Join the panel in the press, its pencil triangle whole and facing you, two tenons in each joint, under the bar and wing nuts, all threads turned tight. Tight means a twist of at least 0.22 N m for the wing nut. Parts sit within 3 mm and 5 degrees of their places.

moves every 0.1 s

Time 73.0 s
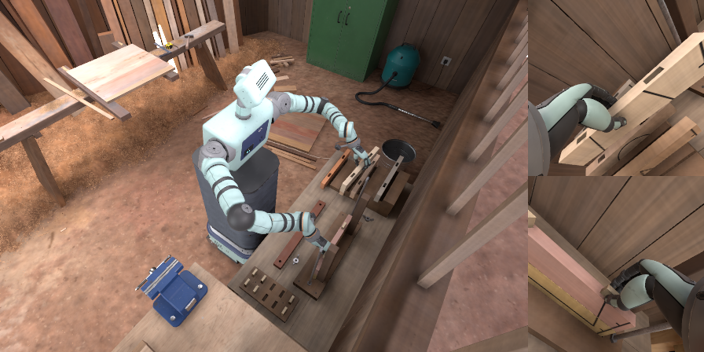C550 R567786384515599493579484441008t512530604i517550606m503550606e482707379 L617768491510599493420512559018t512467604i518438605m504436605e577743579

L483497478500499500500
Rt500499500i500502501m500502500 L477498467
R498497500t500498500i500502500m500503500 L473498461499499499500
R497487501501500501500t500494500i500506500m500506500 L470497457499499499500
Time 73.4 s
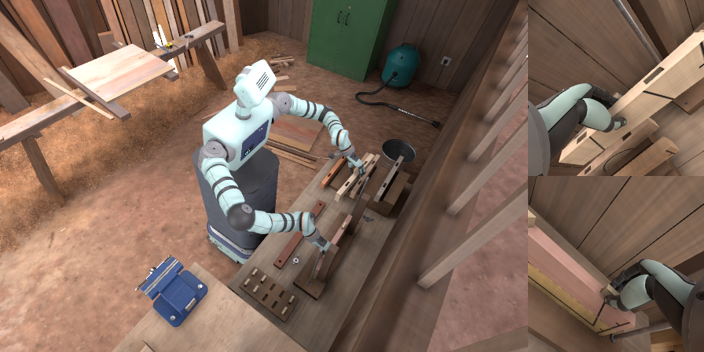C550 R566786384515599493579484441011t512528604i517552606m503553606e482706379 L607768476510599493419512557018t512467604i518438605m504436605e580748567

R494476502t501493500i500507499e498480501 L469496457499499500500
R485480506501500502500t501495500i500505499m500504499e493481499 L469497457499499500500
R475489509501500502500i500502499m500501499 L469497457499499500500
R467498508501500502500 L469497457499499500500
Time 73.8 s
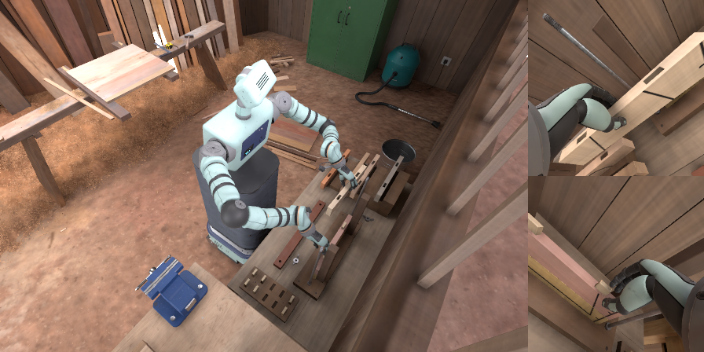C550 R559779387513599495580487441022t513523604i517557605m503557605e477699378 L594768457510599492418513555018t512467604i518438605m504436605e581753545

R462504503501500503500i500499500 L469497457499499500500
R462509490501499503500 L470498456499499500500
R464513477501500503500e471501492 L472498456499499500500
R465515469502500503500e472500494 L473497456499499500500
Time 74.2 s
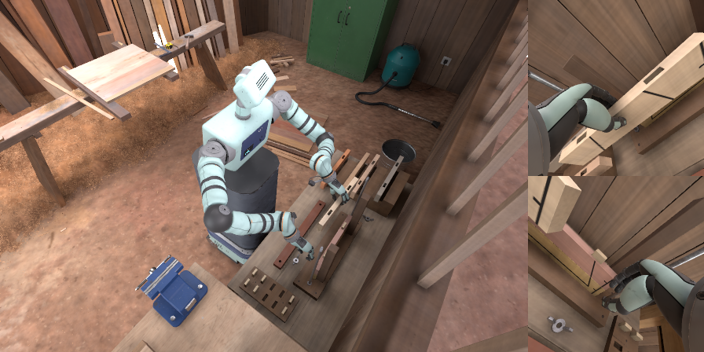C550 R542784381509600496580491441022t513522604i517556605m503557605e464699374 L582768437510599492417513554018t512467604i518438605m504436605e576755523

R467516464502500503500 L475497456499499500500
R473517459501500503500 L475498456499499500500e483490455
R481517456501500504500 L476497456499499499500e482486458
R490517455501500503500 L482497460499499500500e483484463
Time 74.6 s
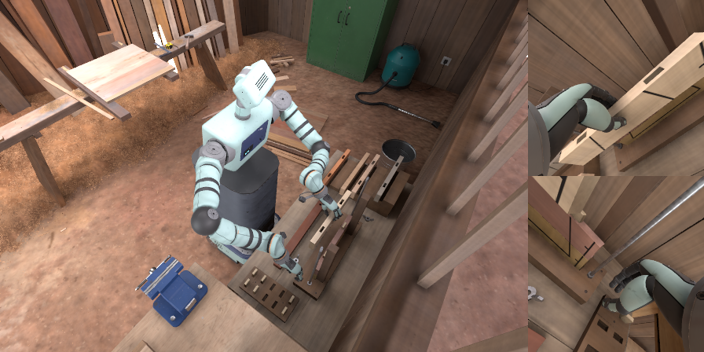C550 R532793362504600499581496441022t513522604i517556605m503557605e455700372 L571768416511599492416513552018t512467604i518438605m504436605e568751503

R497517455500500503500 L490498466498499500500e487483470
R499518463500500503500 L503499471e493481478
R500517473 L515499476499500500500e498481484
R500518484500500501500 L518501484
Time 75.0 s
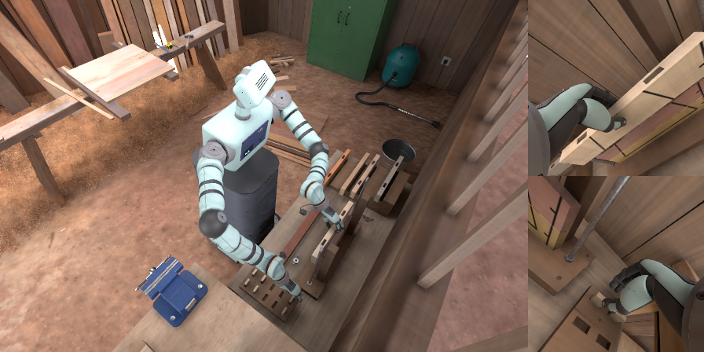C550 R531802347500600500581500441022t513522604i517556605m503557605e460704373 L573769403511599492415514551018t512467604i518438605m504436605e564743492

R499520492 L514503491
R499520498 L508504497
R499518501 L502505501
R499511502 L500503502
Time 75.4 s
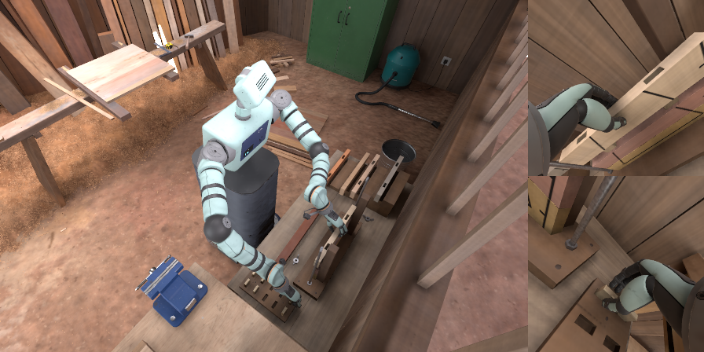C550 R531811345500600501581500441022t513522604i517556605m503557605e463712373 L576772401511599491415514551018t512467604i518438605m504436605e564742491

L501502502
R500499502
hold
L499497502
hold
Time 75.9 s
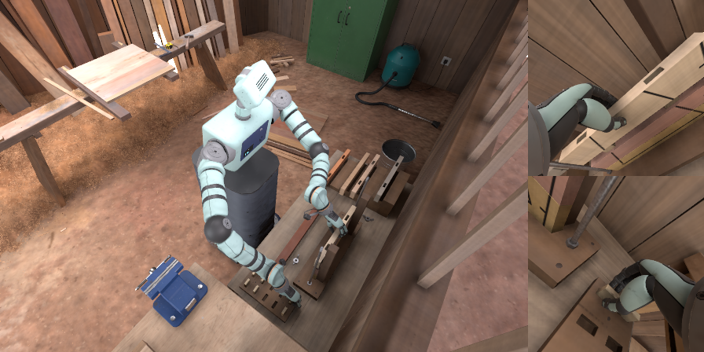C550 R531811345500600500581500441022t513522604i517556605m503557605e463713373 L576772401511599491415514551018t512467604i518438605m504436605e564743491

hold
hold
L500497503
R500497503
hold
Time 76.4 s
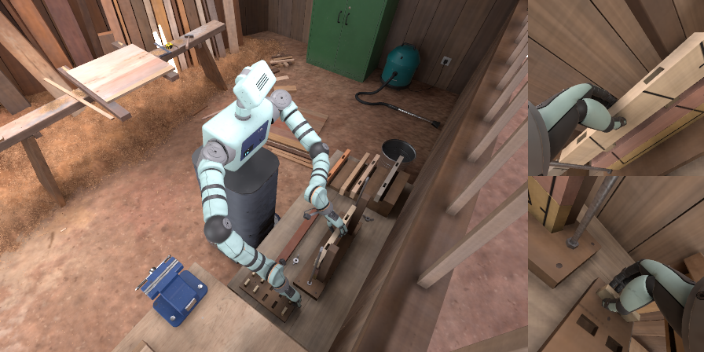C550 R531811345500600500581500441022t513522604i517556605m503557605e463713373 L576772402511599491415514551018t512467604i518438605m504436605e564743491

hold
hold
Rt501508500i500492500m500492500
hold
hold
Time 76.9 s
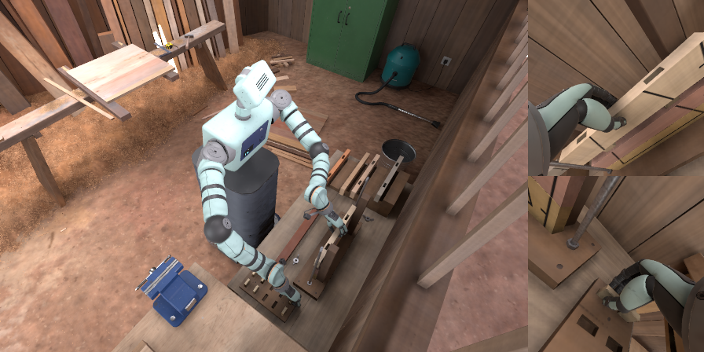C550 R532811345500600500581500441012t513527604i517551606m503552605e463713373 L576772402511599491415514551018t512467604i518438605m504436605e564743491

hold
Rt500503500
Rt499504500i501498499m501499500
Rt499506499
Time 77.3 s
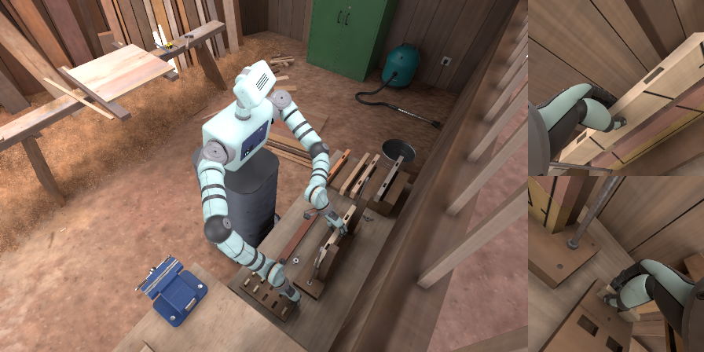C550 R532811345500600500581500441008t513529605i518549606m503550605e463713373 L576772402511599491415514551018t512467604i518438605m504436605e564743491

Rt499507499i501497499m501498500
Rt499508498i500497499
Rt499508497m500496499
hold
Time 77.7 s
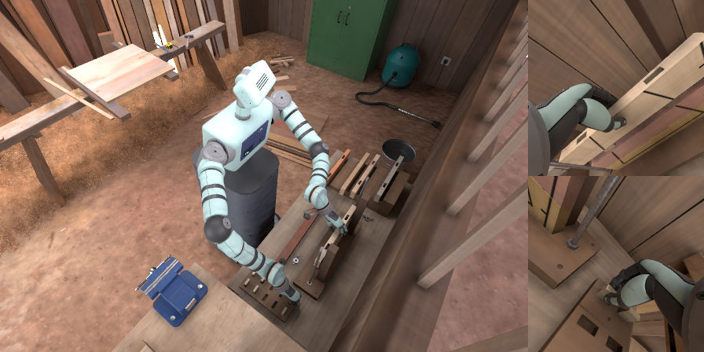C550 R531811345500600500581500441006t513531605i519550605m504550606e463713373 L576772402511599491415514551018t512467604i518438605m504436605e564743491

hold
L500498502500499500500
L502499502
L502499503
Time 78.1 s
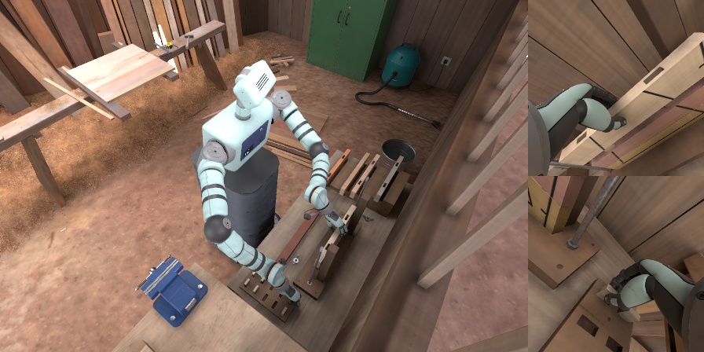C550 R532811345500600500581500441006t513531605i519550605m504550606e463713373 L576773402511599491415514551018t512467604i518438605m504436605e564743491

L502499503
hold
L499499502
L499499501
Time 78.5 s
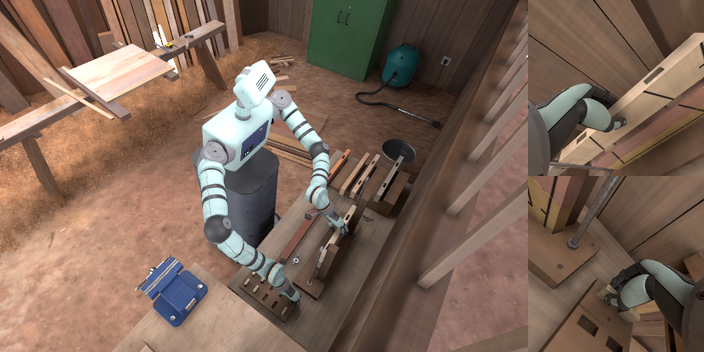C550 R532811345500600500581500441006t513531605i519550605m504550606e463713373 L577773402511599491415514551018t512467604i518438605m504436605e564743492

L499499501
L499501502
L500503502
L500504502
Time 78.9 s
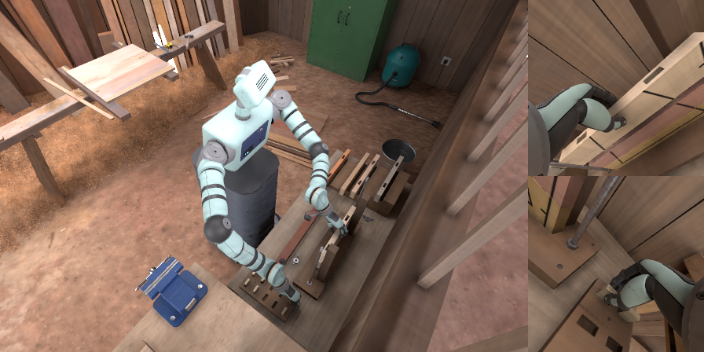C550 R531811345500600500581500441006t513531605i519550605m504550606e463713373 L577775402511599491415514551018t512467604i518438605m504436605e564744492

L499506502
L499507502
L499506502
L499502502
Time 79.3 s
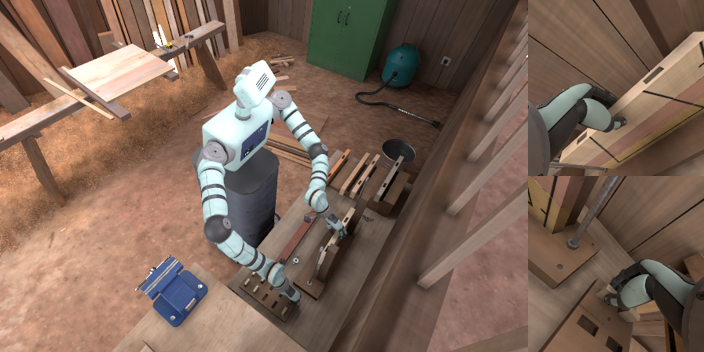C550 R532811345500600500581500441006t513531605i519550605m504550606e463713373 L577779402511599491415514551017t512467604i518438605m504436605e563745492

hold
L500499501
hold
hold
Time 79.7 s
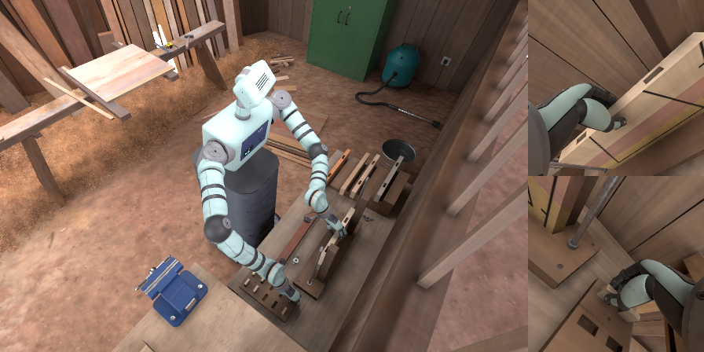C550 R531811345500600500581500441006t513531605i519550605m504550606e463713373 L577779402511599491415514551017t512467604i518438605m504436605e563745492

L500499502t499498499i500506499m500506498
R500497501 L500499502500499501500t500499500i500502500m500502500
R500493501 Lt500500499i500499500m500499500
R499487502 L501499501500500500500t500500499i500498500m500498500
